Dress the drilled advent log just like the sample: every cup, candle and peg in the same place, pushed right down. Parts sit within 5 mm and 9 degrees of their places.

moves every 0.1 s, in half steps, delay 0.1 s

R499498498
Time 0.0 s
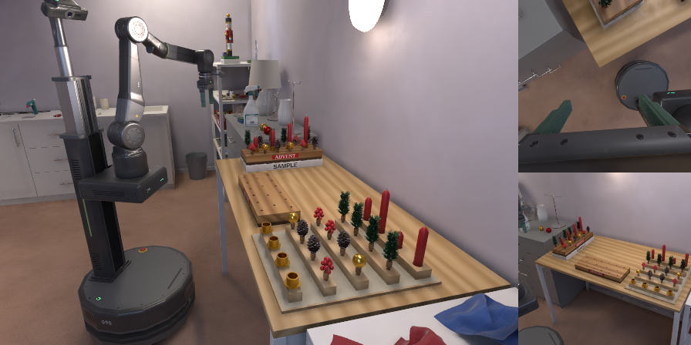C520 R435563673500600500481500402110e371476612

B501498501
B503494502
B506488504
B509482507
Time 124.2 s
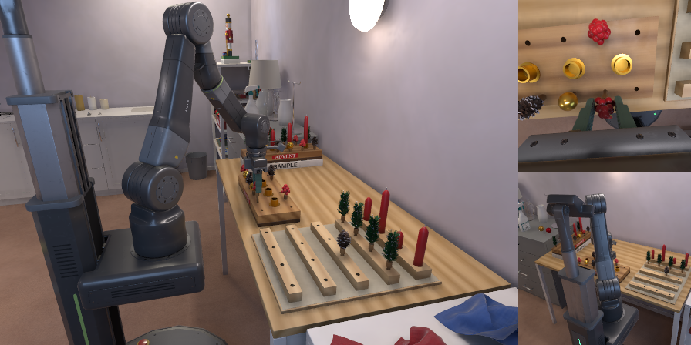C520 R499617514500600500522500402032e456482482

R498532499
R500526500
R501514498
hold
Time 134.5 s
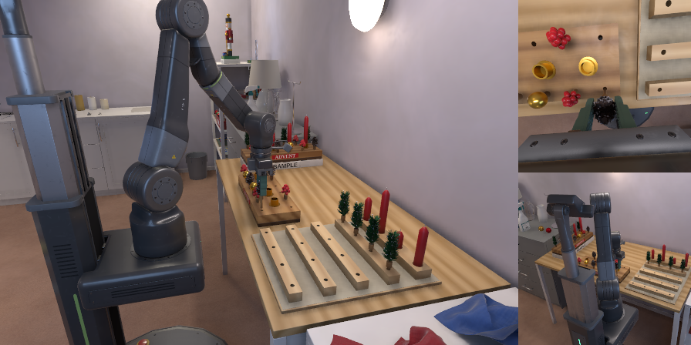C520 R502611498500600500522500402032e454478471

R500508500
R500516500
R500520500
R501526498
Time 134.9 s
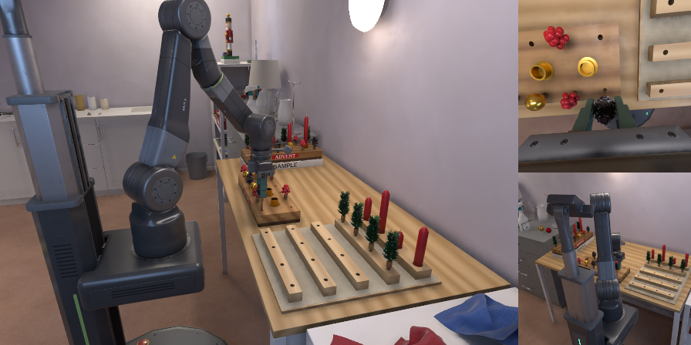C520 R503614498500600500522500402032e456480473

R501532498
R498532499
R498528499
R498518499
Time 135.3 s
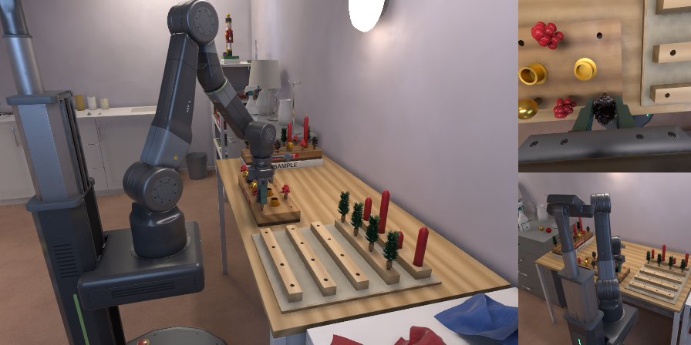C520 R503620498500600500522500402032e460482477

hold
hold
R498500499500500500514
hold
R498498499
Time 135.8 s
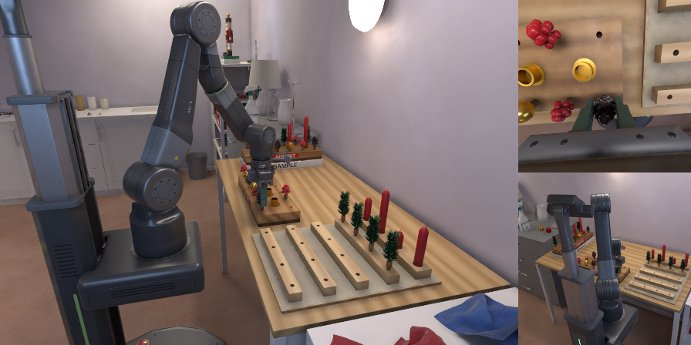C520 R503621498500600500522500402032e461482478

hold
hold
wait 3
R501486498
R501470498
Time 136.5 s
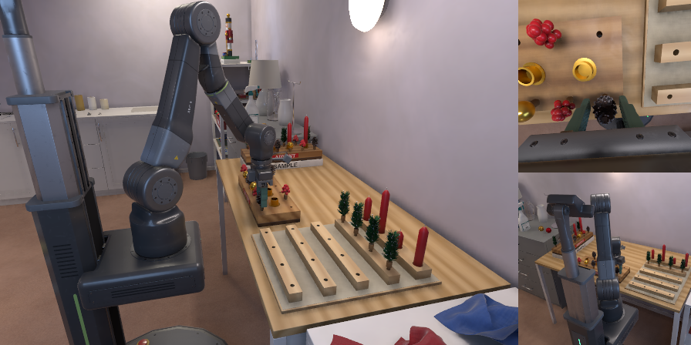C520 R503621498500600500522500402046e460482477

R499454497
R501442498
R509434496
R525430490
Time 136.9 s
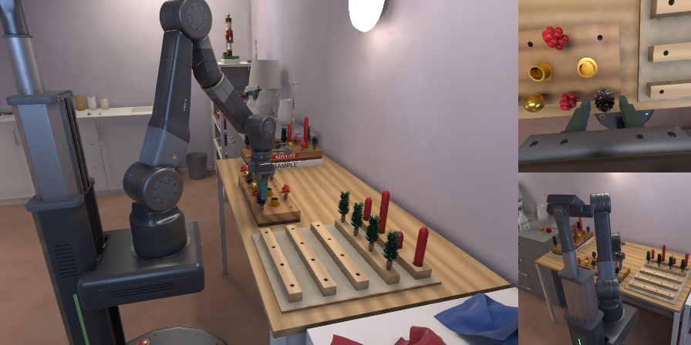C520 R503610498500600500522500402046e453478469

R554442482
R577456476
R591470474
R594474473
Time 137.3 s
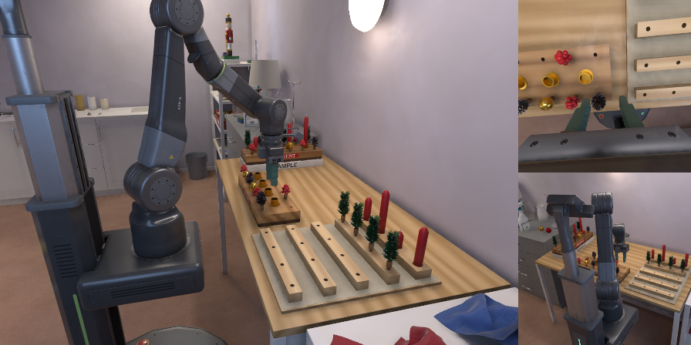C520 R516598494500600500522500402046e455478465

R594476473
R592478472
R593478471
R593478471
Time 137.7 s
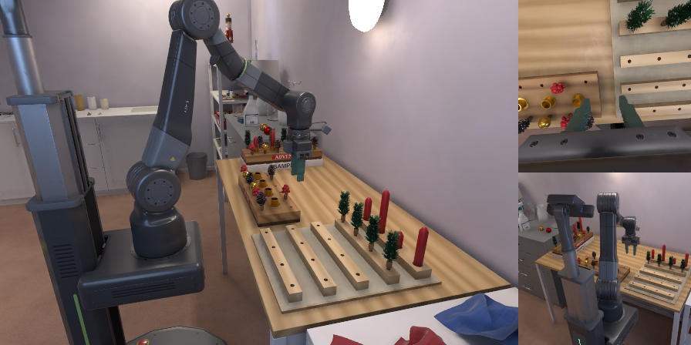C520 R536594489500600500522500402046e466481466

R592482472
R592488472
R585504473
R574518477
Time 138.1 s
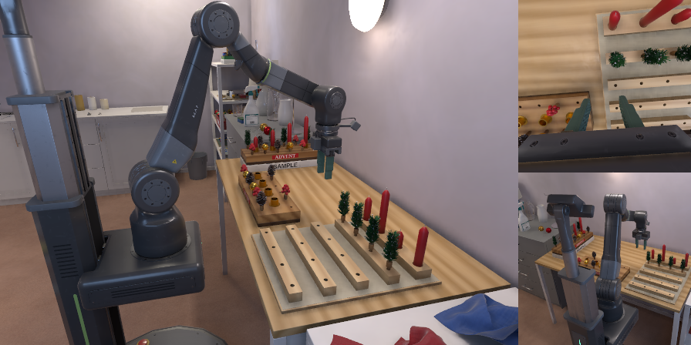C520 R556591483500600500522500402046e479487466

R555530483
R537536489
R519534494
R508524497
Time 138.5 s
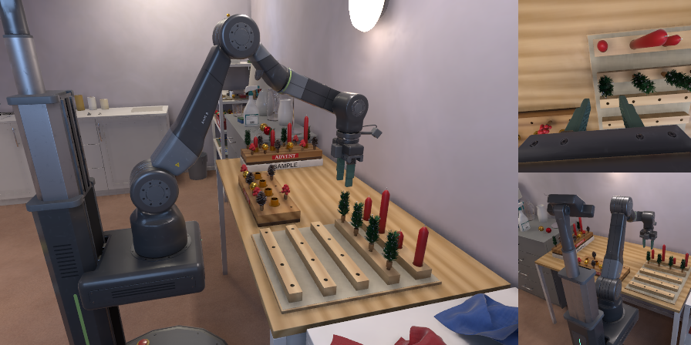C520 R567598480499600500522500402046e489493468

R501512498
hold
hold
hold
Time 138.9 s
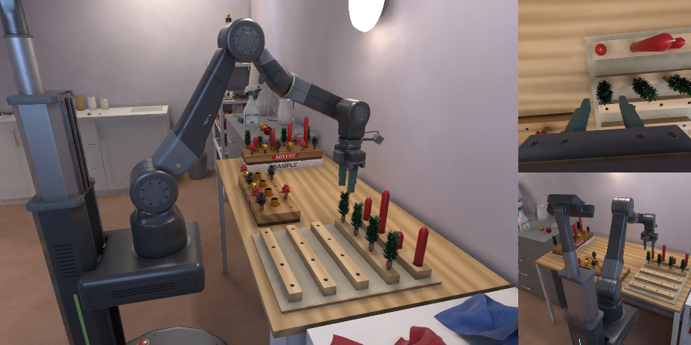C520 R568600479500600500522500402046e489493468

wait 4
R497514501
R497530501500500500497
R498546499
R498554499
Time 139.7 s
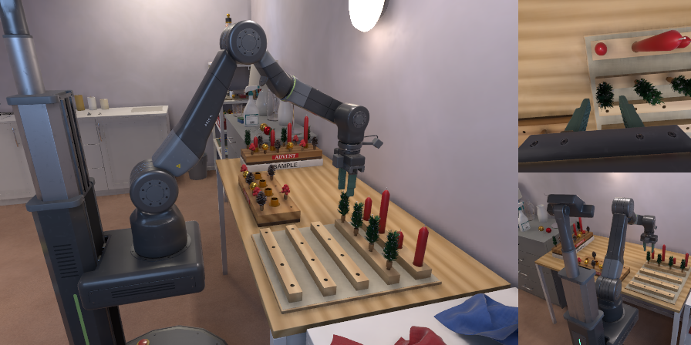C520 R568606479500600500522500402043e492495469

R498556499500500500497
R498552499
R498538499501500498497
R498524499
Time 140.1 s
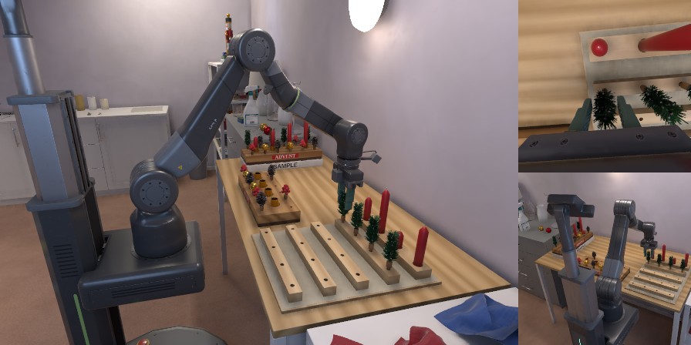C520 R568617479500600500522500402037e497499471

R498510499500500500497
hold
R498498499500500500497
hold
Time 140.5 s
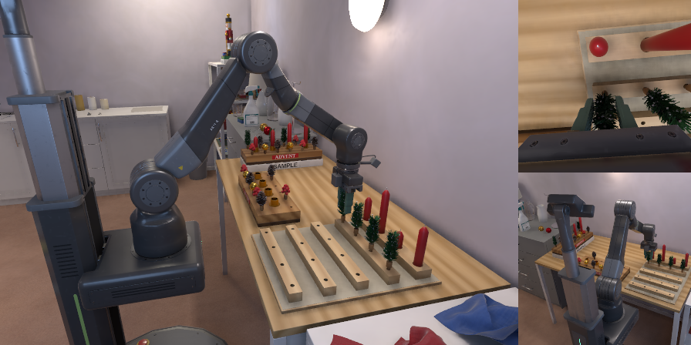C520 R568619479500600500522500402031e497500471

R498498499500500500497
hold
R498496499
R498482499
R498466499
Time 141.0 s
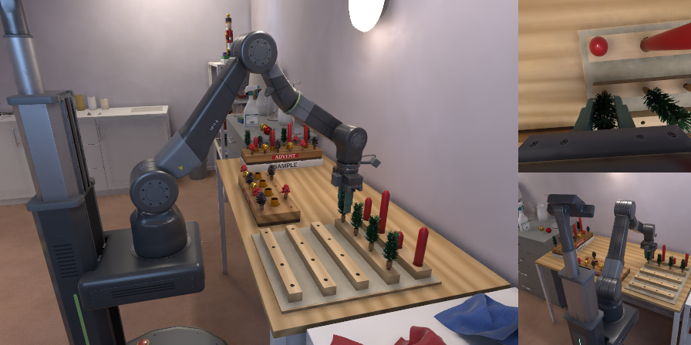C520 R568617479500600500522500402031e497499471

R498448499
R496436503
R487430522
R475434546
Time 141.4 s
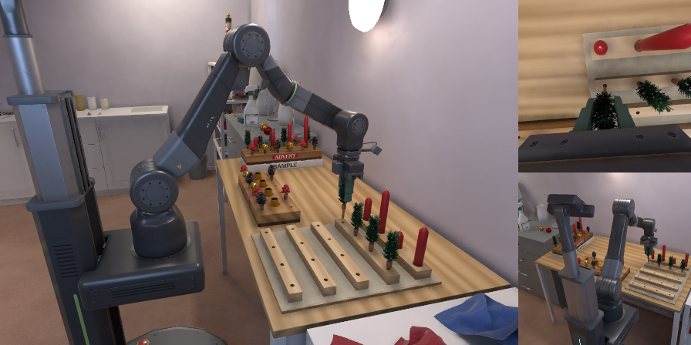C520 R567605481500600500522500402030e491494469

R460450572
R449468589
R444480597
R444486597
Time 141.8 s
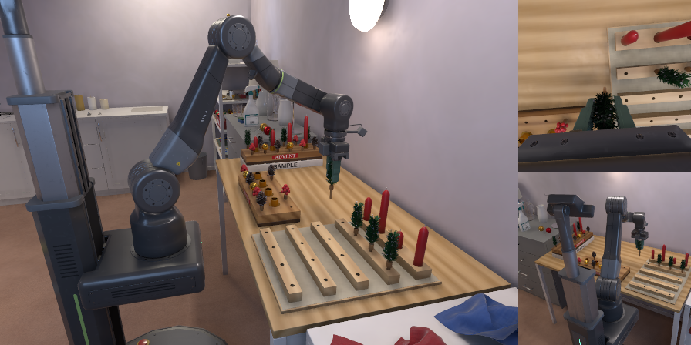C520 R557597499500600500522500402030e482490475

R445486596
R444486595
R444484597
R444484597
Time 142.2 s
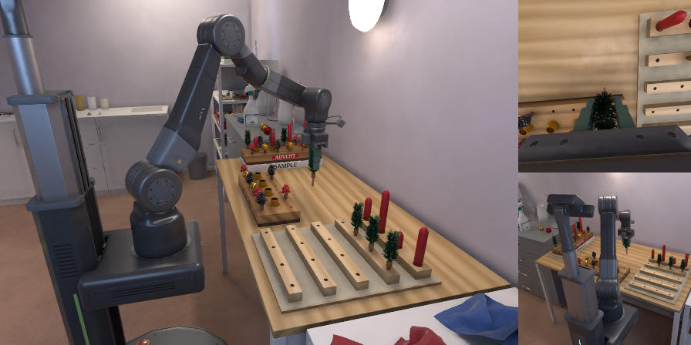C520 R545594520500600499522499402030e474489482

R444486597
R445486596
R445486596
R444484595
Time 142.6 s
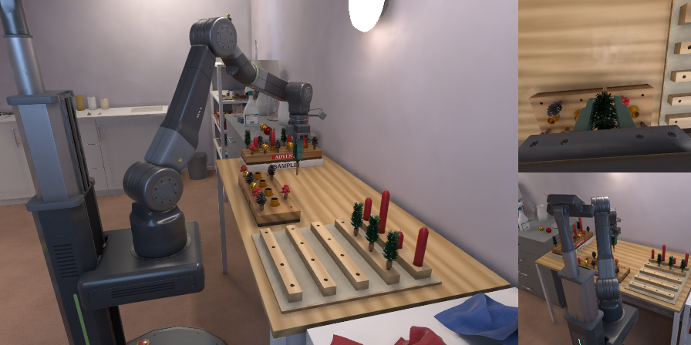C520 R534591541500600499522499402030e469490491

R444484595
R445484596
R445488596
R445490596
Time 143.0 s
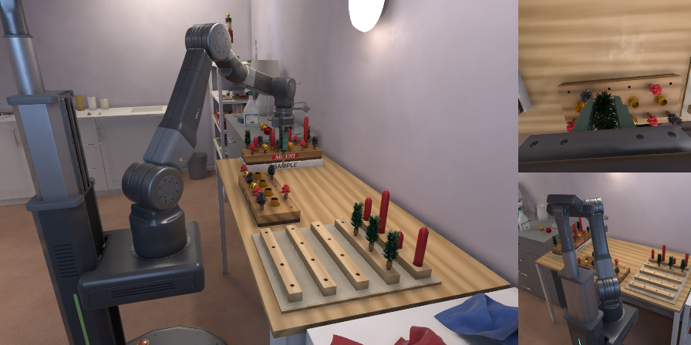C520 R522589562500600499522499402030e464494500

R445502596
R448516590
R458540571
R471560548
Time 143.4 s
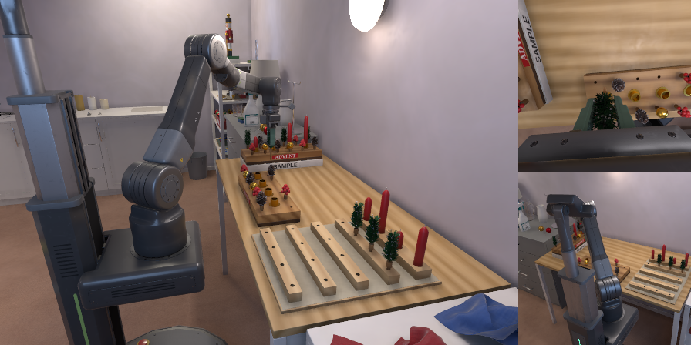C520 R512593581500600499522499402030e461501511

R484566523
R495560506
R499544497503500499500
R500532496
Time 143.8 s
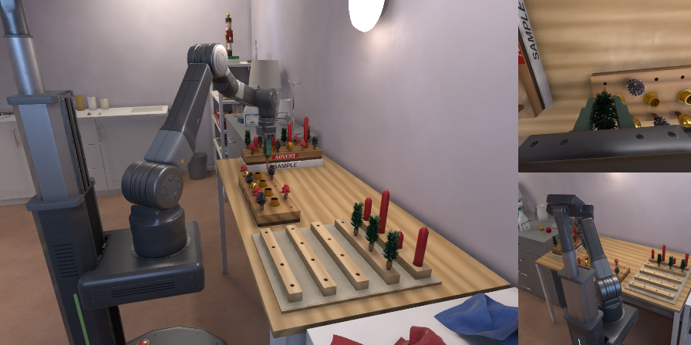C520 R510605585500600500522500402030e462506517

R499514497
hold
hold
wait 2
R499498497
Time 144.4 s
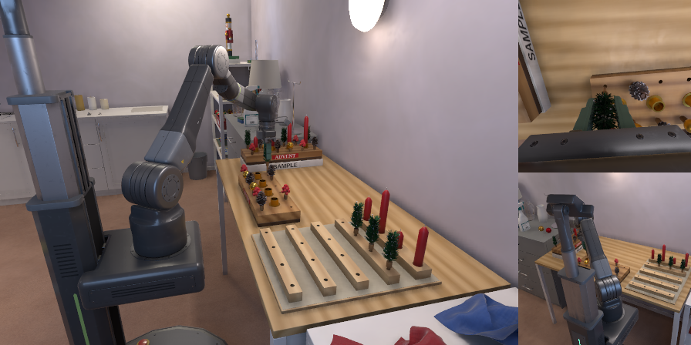C520 R510608585500600500522500402030e462506517

R500498496
hold
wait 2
R498504499
R499510497
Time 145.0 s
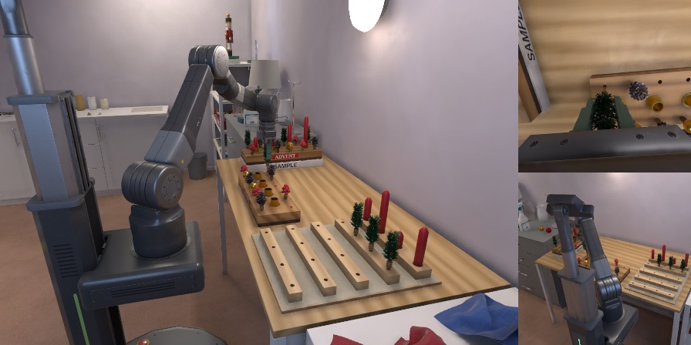C520 R510608584500600500522500402030e462506517

R499518497
R501522498
R498528499
R499530497
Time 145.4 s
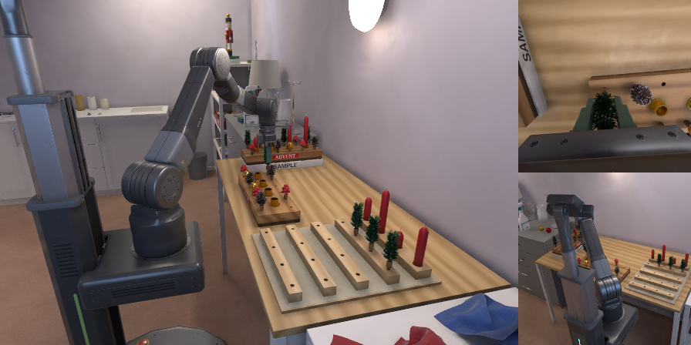C520 R510614584500600500522500402030e463508519

R499526497
R499520497
R498510499
hold
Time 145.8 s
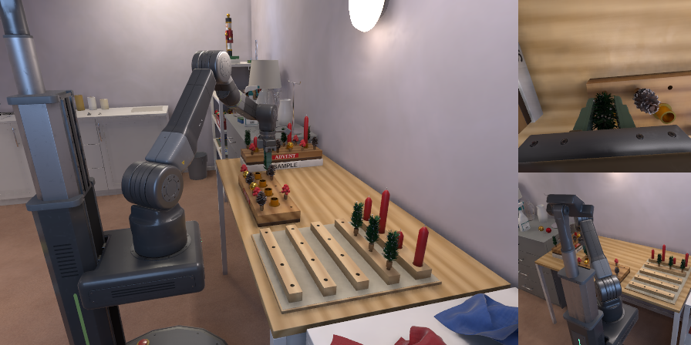C520 R510617584500600500522500402030e464510520

hold
R498498499500500500516
hold
R498496499
hold
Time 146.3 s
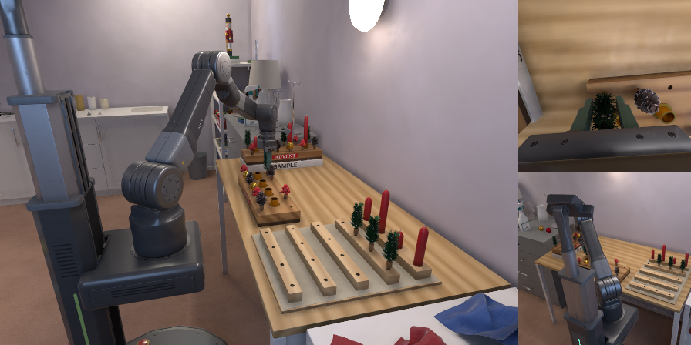C520 R510617584500600500522500402046e464510520

R499496497
hold
hold
hold
R499484497
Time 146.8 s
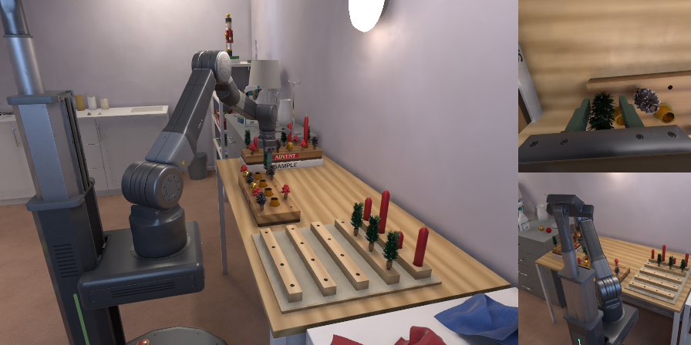C520 R510617584500600500522500402046e464510520

R499466497
R499448497
R499436497
R500422496
